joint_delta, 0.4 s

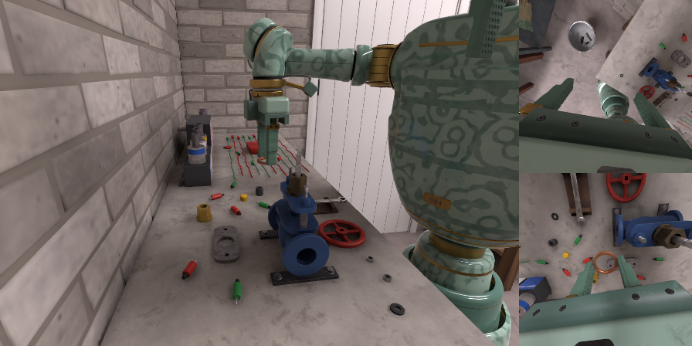R joints 104 41 -88 105 -124 113 38, 493 -181 170, 0 1 -100, 20 98 1, 42. L joints 133 39 -99 86 162 -131 95, 513 231 356, 0 0 -100, 0 -100 0, 110. Torso joints 269. Base. Camera 771 288 334, -45 -82 -35, -88 48 0

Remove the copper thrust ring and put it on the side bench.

R361521548503403472956489 B500500500
